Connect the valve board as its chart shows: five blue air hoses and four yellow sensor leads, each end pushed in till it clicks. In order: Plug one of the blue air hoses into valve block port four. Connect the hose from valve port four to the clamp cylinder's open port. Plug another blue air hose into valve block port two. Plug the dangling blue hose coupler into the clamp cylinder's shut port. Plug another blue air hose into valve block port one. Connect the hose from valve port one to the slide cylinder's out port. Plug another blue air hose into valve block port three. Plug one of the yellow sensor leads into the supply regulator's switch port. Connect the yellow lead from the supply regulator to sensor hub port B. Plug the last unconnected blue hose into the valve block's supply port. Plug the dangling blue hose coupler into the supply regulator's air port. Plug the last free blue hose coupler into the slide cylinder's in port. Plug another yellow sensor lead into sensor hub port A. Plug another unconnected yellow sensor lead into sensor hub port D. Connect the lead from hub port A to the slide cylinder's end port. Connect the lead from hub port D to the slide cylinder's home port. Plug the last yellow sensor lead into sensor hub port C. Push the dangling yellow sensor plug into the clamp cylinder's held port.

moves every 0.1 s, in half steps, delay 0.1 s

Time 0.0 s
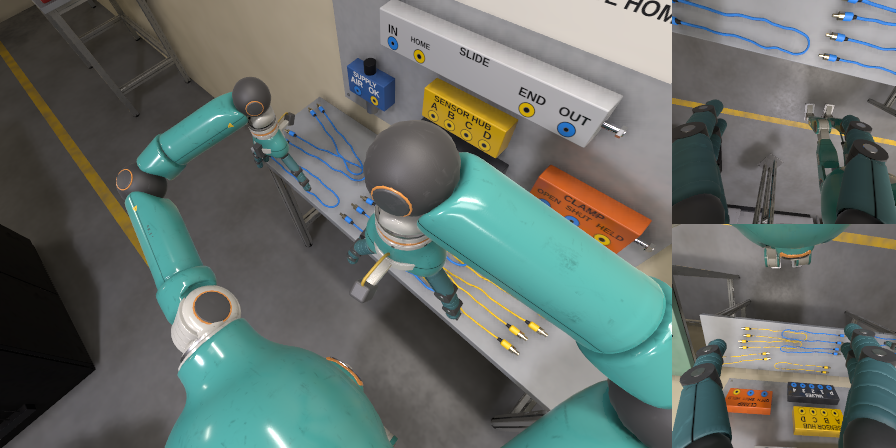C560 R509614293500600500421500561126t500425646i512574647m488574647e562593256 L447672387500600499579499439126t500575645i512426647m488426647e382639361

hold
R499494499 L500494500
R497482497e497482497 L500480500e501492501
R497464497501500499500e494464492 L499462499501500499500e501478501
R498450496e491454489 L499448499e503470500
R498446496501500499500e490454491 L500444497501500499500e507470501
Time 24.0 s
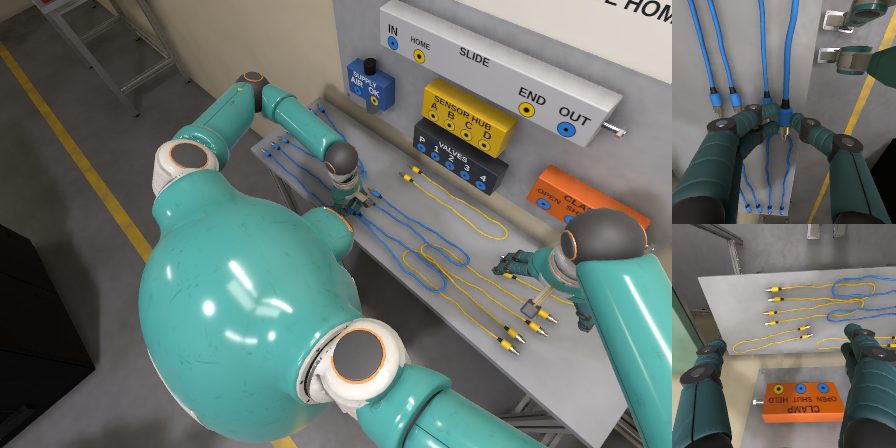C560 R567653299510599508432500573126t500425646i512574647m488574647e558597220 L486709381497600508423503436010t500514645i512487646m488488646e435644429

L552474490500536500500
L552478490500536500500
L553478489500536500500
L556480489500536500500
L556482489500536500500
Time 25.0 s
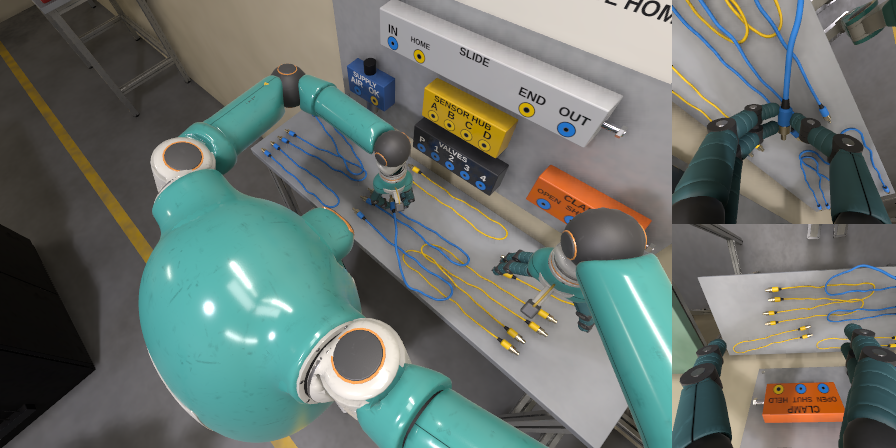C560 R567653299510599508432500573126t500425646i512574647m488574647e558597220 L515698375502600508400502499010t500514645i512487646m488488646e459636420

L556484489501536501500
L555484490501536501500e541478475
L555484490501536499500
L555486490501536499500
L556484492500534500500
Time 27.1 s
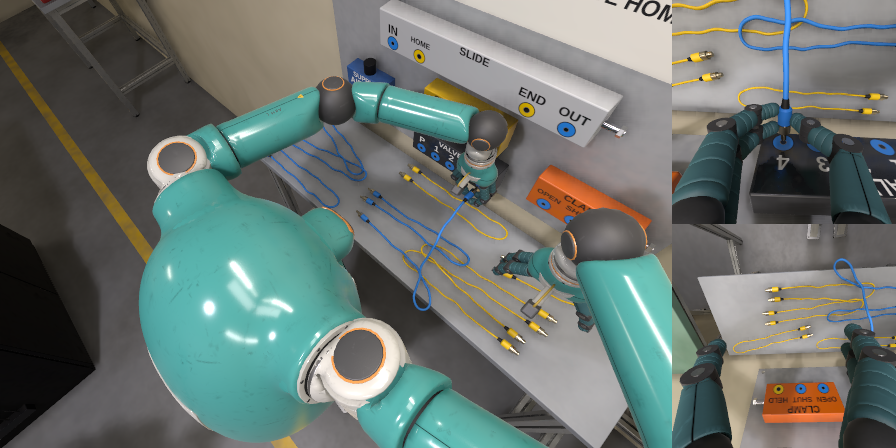C560 R567653299509599508432500573126t500425646i512574647m488574647e558597220 L559691374507600507431500573010t500514645i512487646m488488646e485629396

L504504504
L506502505
L507502507
L507504507
L507504507
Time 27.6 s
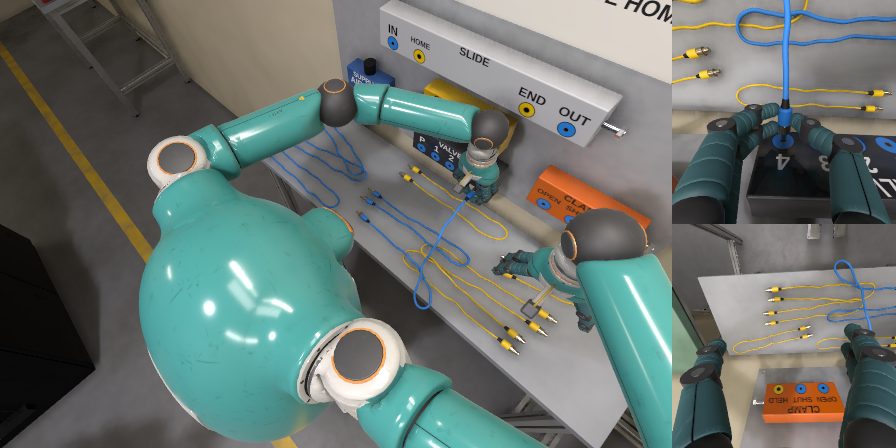C560 R567653299509599508432500573126t500425646i512574647m488574647e558597220 L560692375507600507432500573010t500514645i512487646m488488646e485629394

L507502507
L507500507
hold
hold
L502500504
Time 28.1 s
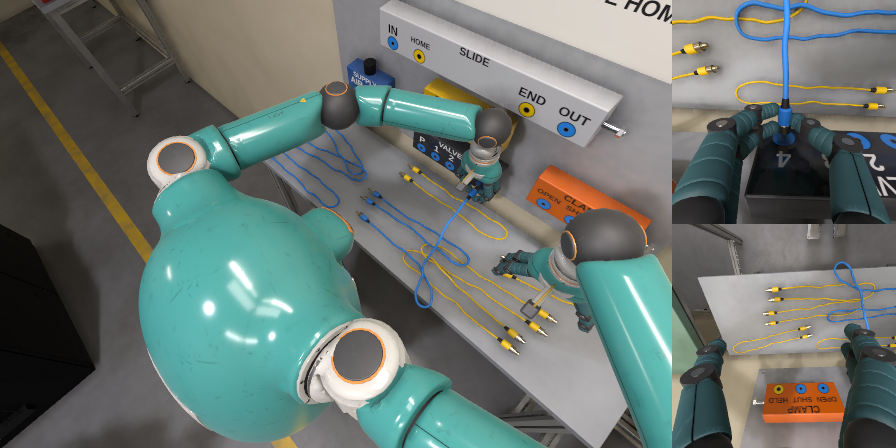C560 R567653299510599508432500573126t500425646i512574647m488574647e558597220 L562692376507600507432500573010t500514645i512487646m488488646e486629393

hold
Lt500479489i500516493m500517492
L506502508t500471483i500523489m500524488
L510502512t500470481i500524488m500525487
L514500518t500470482i500525488
L515500519t500470482m500525487
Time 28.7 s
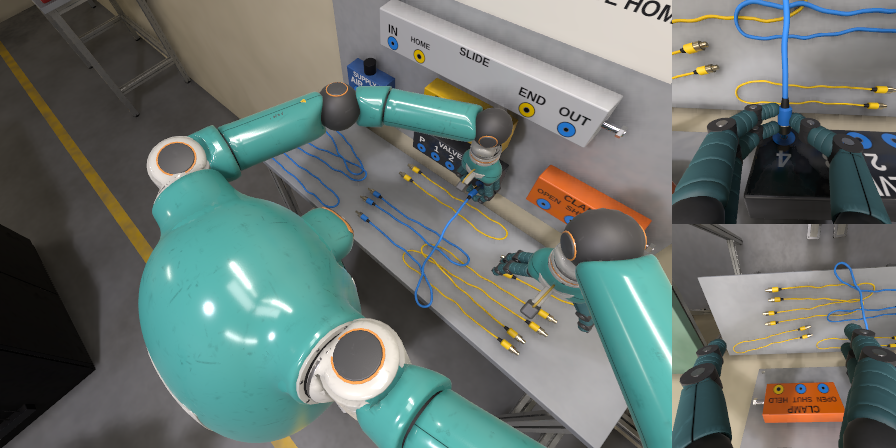C560 R567653299510599508432500573126t500425646i512574647m488574647e558597220 L562692377507600507432500573009t500514644i512487646m488488646e486629393

L515500519
L515502522
L515502522
L515502522
hold
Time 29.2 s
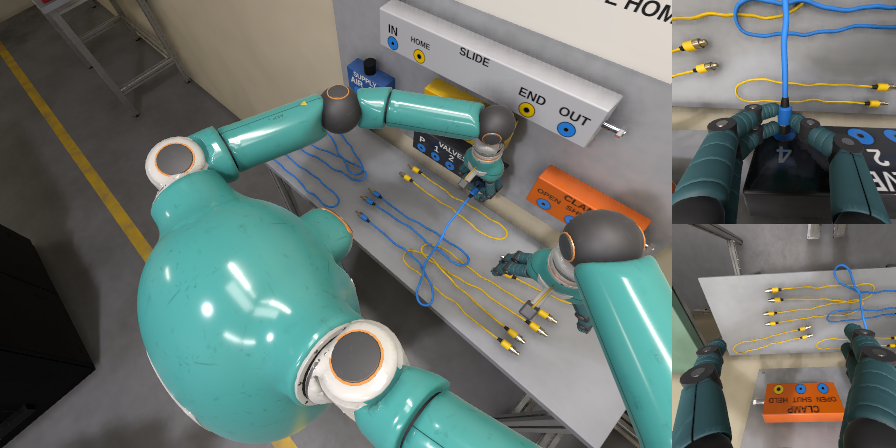C560 R567653299510599508432500573126t500425646i512574647m488574647e558597220 L563692377506600506433500574008t500513644i512487646m488488646e487629391

hold
L511502515
L506502511
L503502508501498499500
L502502504
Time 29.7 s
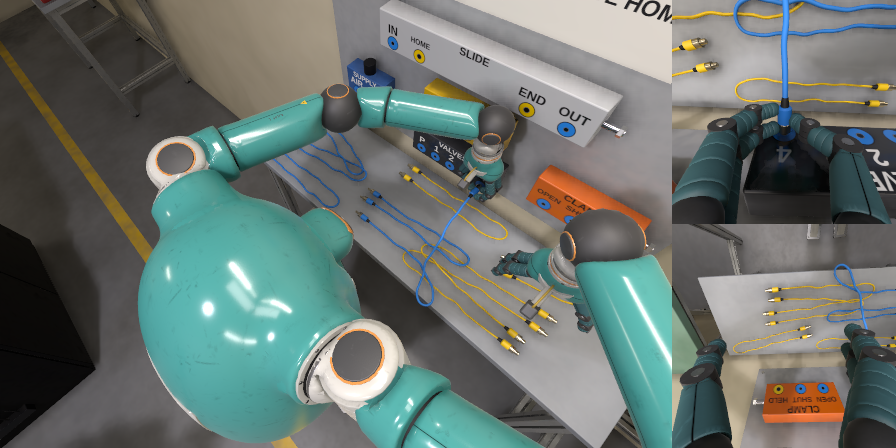C560 R567653299510599508432500573126t500425646i512574647m488574647e558597220 L563692377506600506432500573008t500513644i512487646m488488646e487629392

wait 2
Lt500477487i500519491m500519491
Lt500492497i500507498m500507498
Lt500501500i500499500m500499500
Lt500502500i500498500m500498500
L502502504t500503500i500497500m500497500
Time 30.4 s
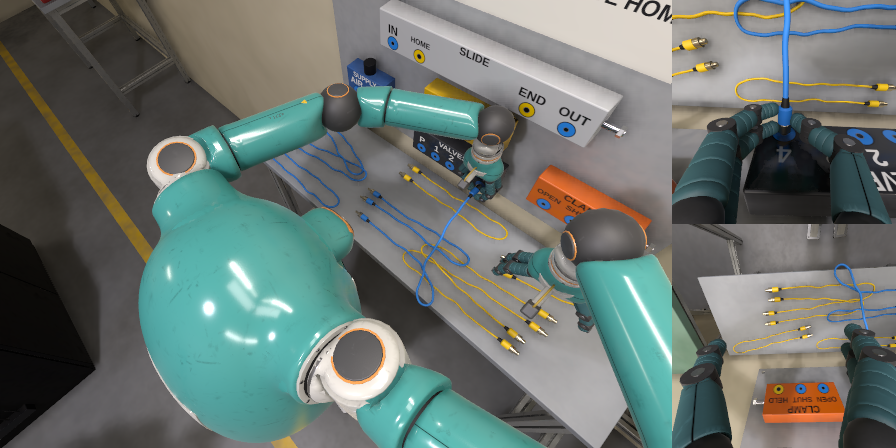C560 R567653299510599508432500573126t500425646i512574647m488574647e558597220 L563692377507600506432500573013t500516645i512486647m488486646e487629392

Lt500503500i500497500m500497500
hold
Lt500500499
Lt500499500m500498500
L497500497504500496500t500499500
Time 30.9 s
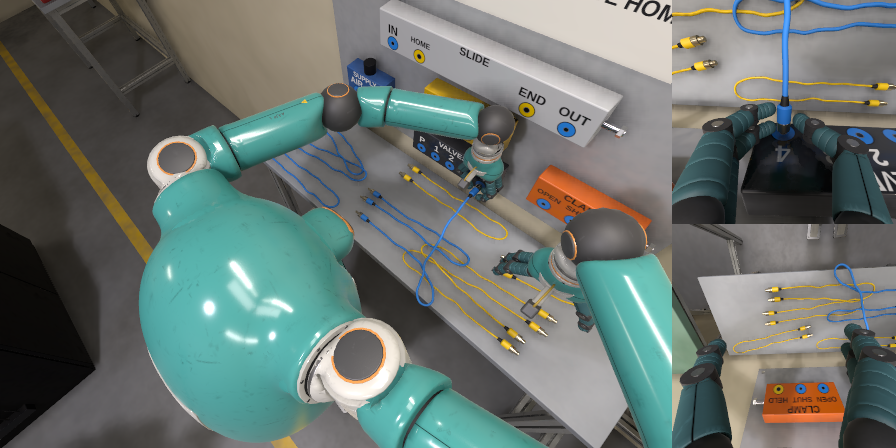C560 R567653299509599508432500573126t500425646i512574647m488574647e558597220 L563692378507600507432500573017t500518644i512483647m488483646e487629392

L494500495508500491500m500500499e488492519
L493502493508500491500t500501500i500498500m500499500
L494502495507498493500t500502501m500498500
hold
Lt500502501
